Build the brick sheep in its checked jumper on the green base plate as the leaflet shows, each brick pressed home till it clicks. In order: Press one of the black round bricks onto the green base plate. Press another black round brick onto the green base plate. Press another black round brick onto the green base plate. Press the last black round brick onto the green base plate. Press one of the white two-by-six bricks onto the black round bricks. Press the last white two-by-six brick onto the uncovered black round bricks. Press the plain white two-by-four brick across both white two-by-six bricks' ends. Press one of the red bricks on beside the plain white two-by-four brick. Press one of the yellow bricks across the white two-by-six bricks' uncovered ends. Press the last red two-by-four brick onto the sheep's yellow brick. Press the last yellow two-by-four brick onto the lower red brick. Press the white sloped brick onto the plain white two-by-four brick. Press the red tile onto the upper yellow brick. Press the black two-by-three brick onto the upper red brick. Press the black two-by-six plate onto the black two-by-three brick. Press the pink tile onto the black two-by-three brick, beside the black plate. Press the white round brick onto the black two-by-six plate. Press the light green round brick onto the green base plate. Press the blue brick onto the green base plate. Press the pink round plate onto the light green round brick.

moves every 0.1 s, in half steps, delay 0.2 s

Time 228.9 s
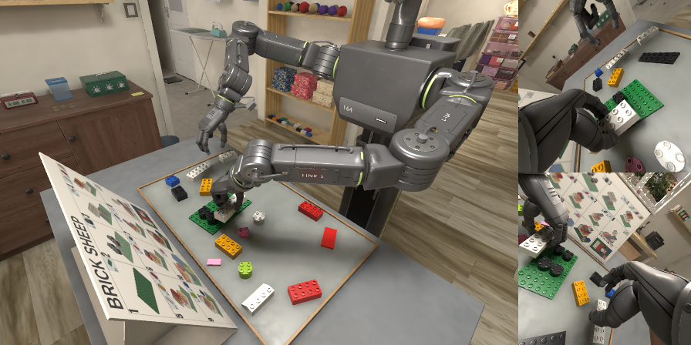C537 R466601416500600500422500437040t513513604i520566606m505565605r491534556l482533550e487541505 L477618374501600500581500442027t513481604i520442605m505442605r491466548l482466544e567569357

hold
hold
hold
hold
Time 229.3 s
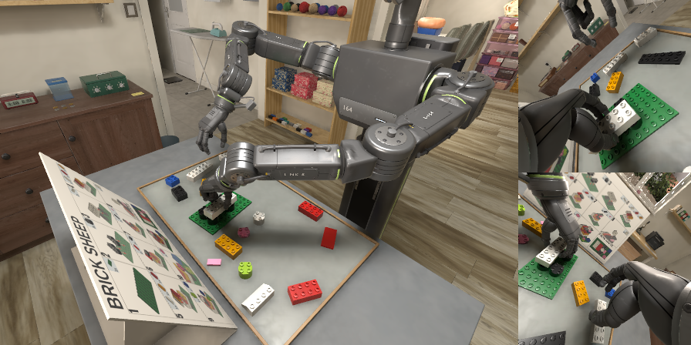C537 R466601416500600500422500437040t513513604i520566606m505565605r491534556l482533550e487540505 L473621377500600500578500438027t513481604i520442605m505442605r491466548l482466544e564571362

L502498500500502500500
L502500500
L502504500
L504508501
L504510501
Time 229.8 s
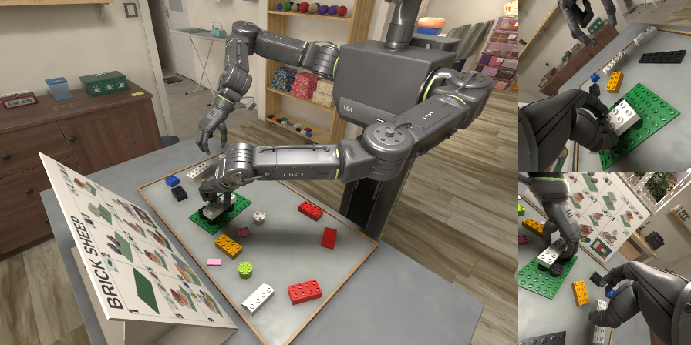C537 R466601416500600500422500437040t513513604i520566606m505565605r491534556l482533550e487541505 L473622377500600500578500437027t513481604i520442605m505442605r491466548l482466544e563571363

L504508501
L504506501
hold
hold
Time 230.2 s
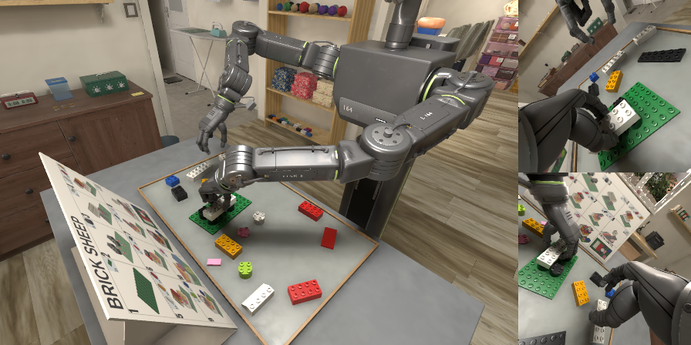C537 R466601416500600500422500437040t513513604i520566606m505565605r491534556l482533550e487540505 L473623377500600500578500437027t513481604i520442605m505442605r491466548l482466544e563572363

L504500499t501487497i499506499m500506498r500499499l500499500
L504498499t500496500i500502500m500502500r500499500
L504496499t500501500i500499500m500499500r500501500l500501500
Lt500501500i500499500m500499500r500501500l500501500
Lt500502500i500498500m500498500
L504496501t500502500i500498500m500498500
L504482501t500504500i500496500m500495500r500500501l501500501
L501468504i500496500r500500503l501501502
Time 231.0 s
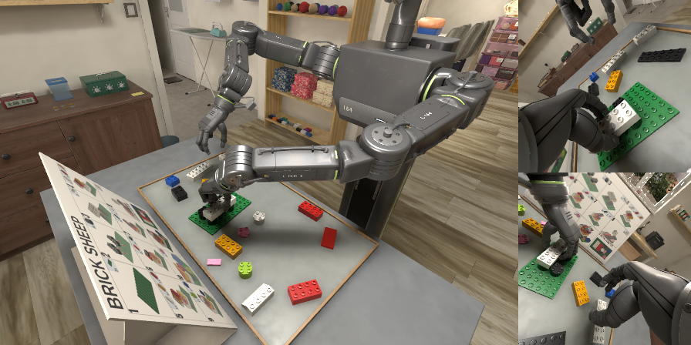C537 R466601416500600500422500437040t513513604i520566606m505565605r491534556l482533550e487541505 L473623377500600500578500437032t513484605i520440605m506440605r492466548l482467543e563571363

L489460513t500502500r500500506l501501504
L475466524i500498500m500498500
L471488527
L477510524498500500500r500500502l500500501
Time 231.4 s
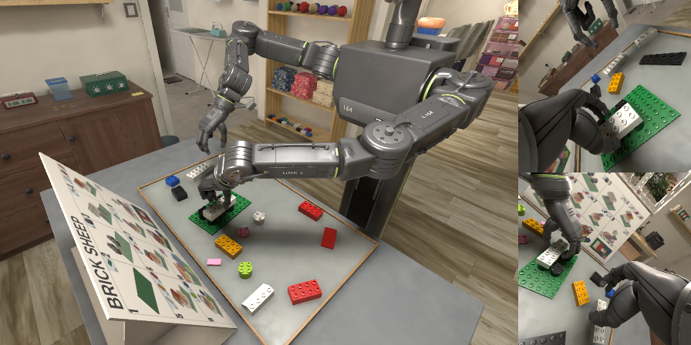C537 R466601416500600500422500437040t513513604i520566606m505565605r491534556l482533550e487541505 L471619378500600500578500437039t513487605i520435605m506435605r492466552l482468546e561569365

L489524515r500500502l500500501
L497530507l500500501
L503530503l500500501
L504534501l500500501
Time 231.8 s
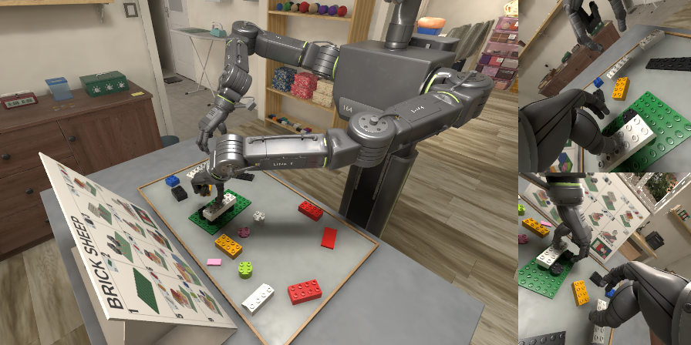C537 R466601416500600500422500437040t513513604i520566606m505565605r491534556l482533550e487540505 L467620382500600500578500437041t512488604i520435605m506434605r492466555l482468548e557569373

L500538502
L500540500t502497500l500500501
Lt503498501
L501534496t503496501
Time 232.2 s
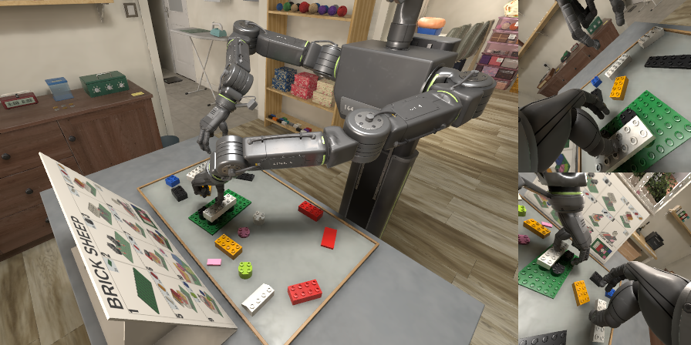C537 R467601416500600500422500437040t513513604i520566606m505565605r491534556l482533550e486540505 L467621382501600498578498437042t511489604i520435605m506434605r492466555l482468549e555569377

L503522493t504496502
L505506493t505496502
L508490490t505495502
L510474490t505496501e521494448
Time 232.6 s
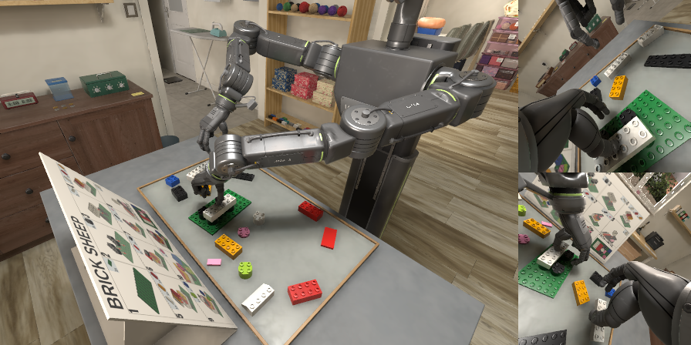C537 R467601416500600500422500437040t513513604i520566606m505565605r491534556l482533550e486541505 L467621382502600497578497437042t510488604i520435605m506434605r492466555l482468550e555569377

L511466493e517486457
L512462497t501500500
L511470502t498502499
hold
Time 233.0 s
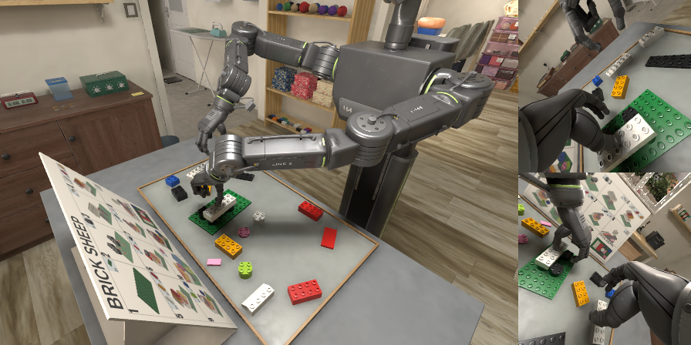C537 R466602416500600500422500437040t513513604i520566606m505565605r491534556l482533550e487541505 L468618380501600499578499437038t515484605i520435605m506434605r492466555l482468550e558567370

hold
Lt499501500
hold
hold
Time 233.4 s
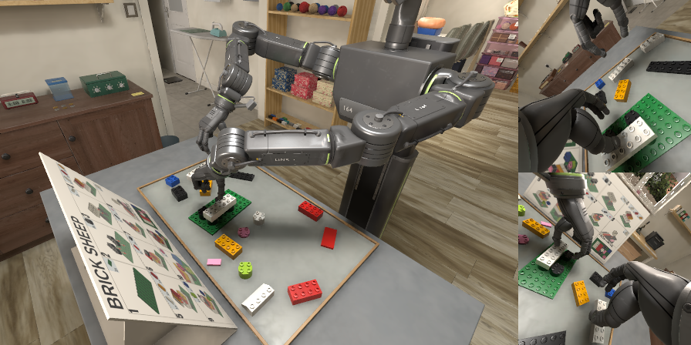C537 R466601416500600500422500437040t513513604i520566606m505565605r491534556l482533550e487541505 L468615381500600499578500437040t513486604i520435605m506434605r492466555l482468550e559566369

hold
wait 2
L506498501
hold
hold
